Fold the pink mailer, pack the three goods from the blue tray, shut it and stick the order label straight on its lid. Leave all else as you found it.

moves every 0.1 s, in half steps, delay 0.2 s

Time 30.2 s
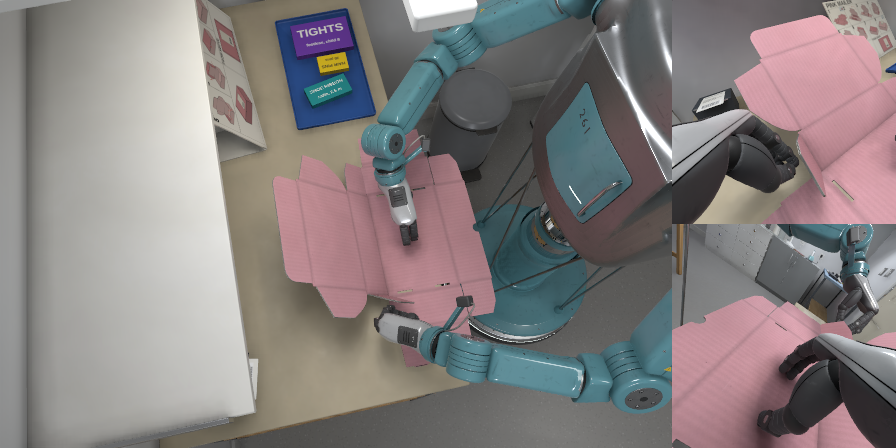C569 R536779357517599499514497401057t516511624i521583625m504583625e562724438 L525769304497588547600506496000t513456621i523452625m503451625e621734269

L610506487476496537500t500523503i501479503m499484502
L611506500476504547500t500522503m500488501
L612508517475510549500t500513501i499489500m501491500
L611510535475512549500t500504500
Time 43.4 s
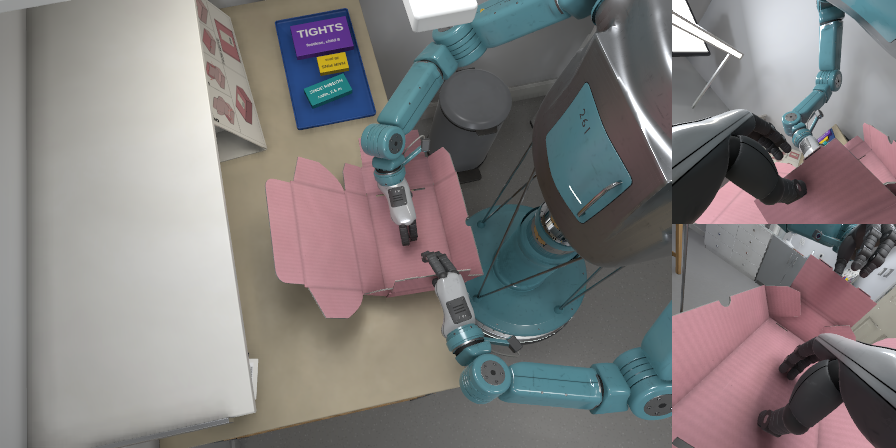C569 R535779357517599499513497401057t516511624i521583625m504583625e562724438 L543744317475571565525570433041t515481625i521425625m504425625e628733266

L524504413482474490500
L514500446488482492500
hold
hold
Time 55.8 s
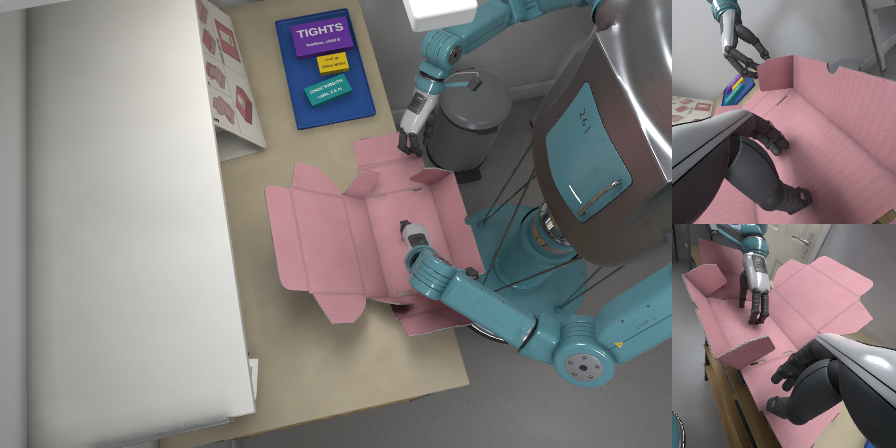C569 R544768400522596481430501428027t513525624i523566627m503567626e604730473 L538780340500600500519501402059t516491624i521417625m504417625e601730279

R524522538463486525500e575498516
R527526527463498535500t501500501i499500500m500501500
R522528517463504539500
R516530511467508540500t501501501
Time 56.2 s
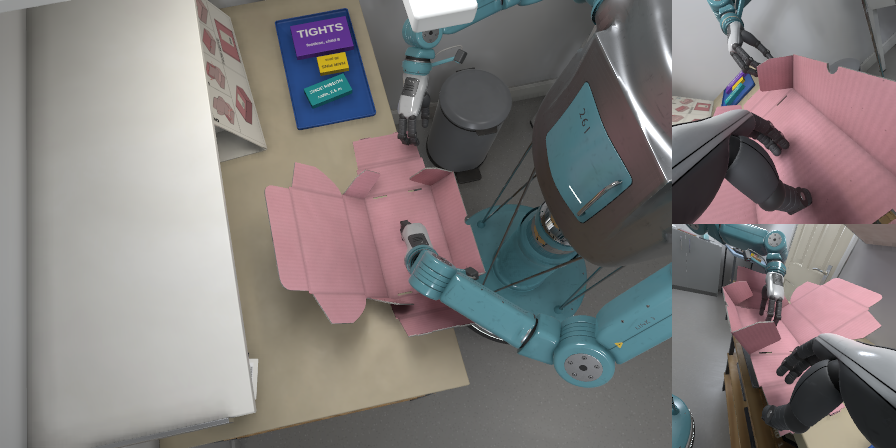C569 R545771411522592469448484416043t514518623i522576626m504576625e608726478 L538780340500600500519500402059t516491624i521417625m504417625e601730279

R511530505469510541500
R508530500471512541500
R507530498470512543500
R506528495472512544500
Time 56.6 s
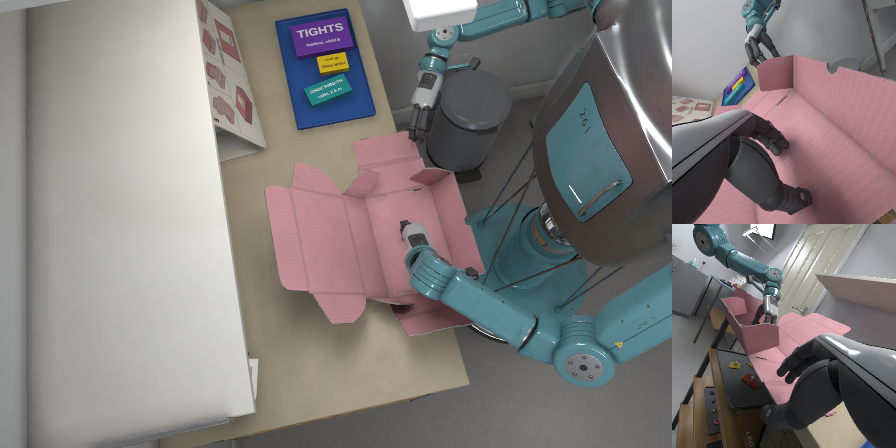C569 R548776413494584446454449427043t515518624i521576626m504576625e626732471 L538780340500600500519500402059t516492624i521417625m504417625e601730279

R496526493475510541500
R456518487486506527500
R420502482495500511500
R431470486501490502500
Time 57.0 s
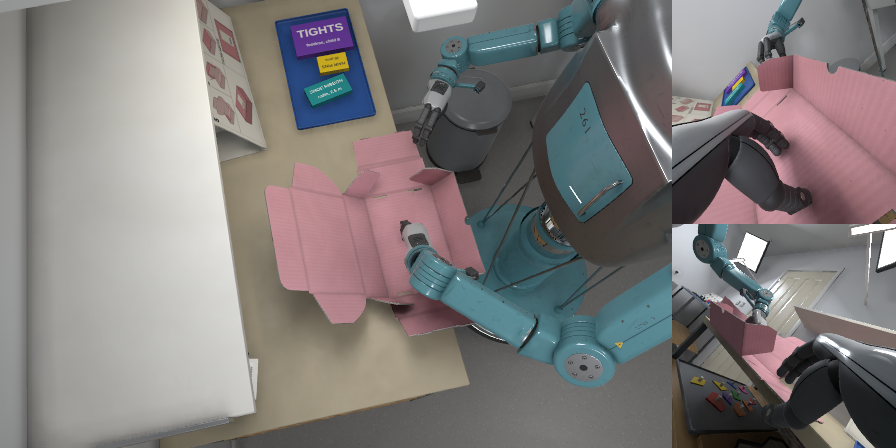C569 R548781411466565432467424444042t515518625i521576626m504576625e632740454 L538780340500600500519501402059t516491624i521417625m504417625e601730279

R465440492502480499500
R482422490501472498500
R480416482500464500500e443484544
R477414466498462499500e430484533
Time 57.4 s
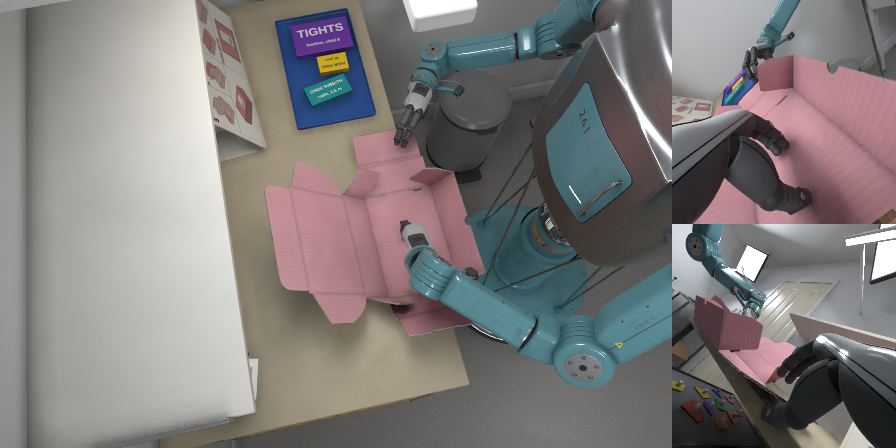C569 R536775409467561428475421444042t515518625i521576626m504576625e620742454 L538780340500600500519500402059t516491624i521417625m504417625e601730279

R477414451496462501500e424486517
R482418436498464501500
R487428423500466500500
R491442410500472500500t500502499
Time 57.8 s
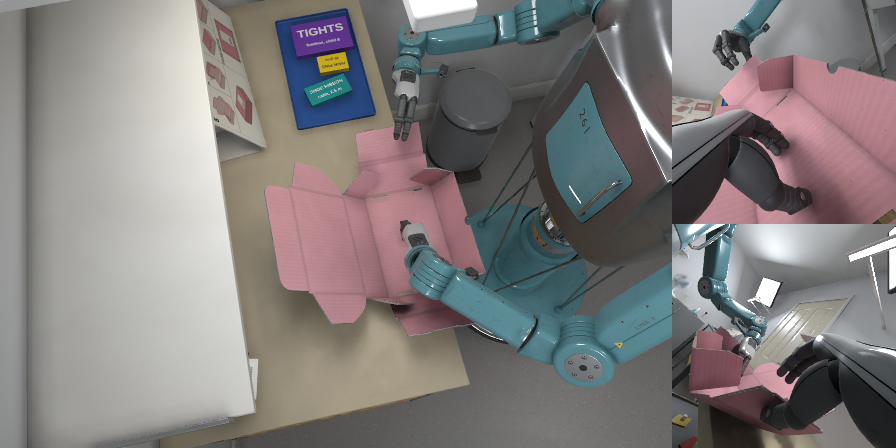C569 R533757402487560421490420440044t515517625i521576626m504576625e607738461 L538780340500600500519500402059t516491624i521417625m504417625e601730279

R498456403500478500500t500503499
R503474399504484499500
R507490398510490501500
R513506400515496500500
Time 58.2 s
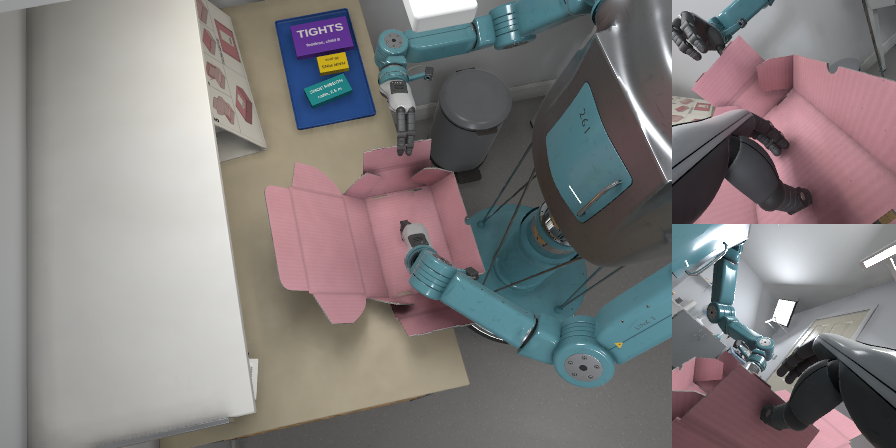C569 R532745384503561421503421439043t515517624i521576626m504576625e593738456 L538780340500600500519500402059t516491624i521417625m504417625e601730279

R516516405516498501500
R514528417518500501500
R511530434518502503500
R501512482
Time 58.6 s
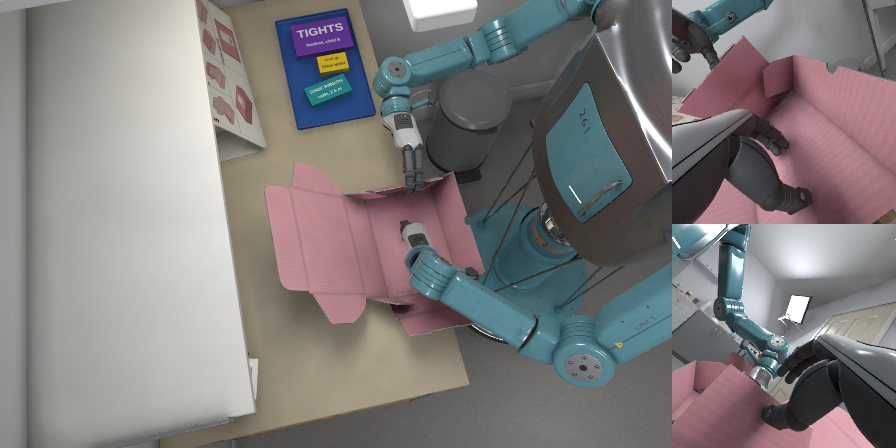C569 R535745364507568427506427432042t515518624i521576626m504576625e588739448 L538780340500600500519500402059t516492624i521417625m504417625e601730279

R491490529502504501500t500502501
R486478554498506499500
R487480559496506499500
R486486561496506499500t500499501
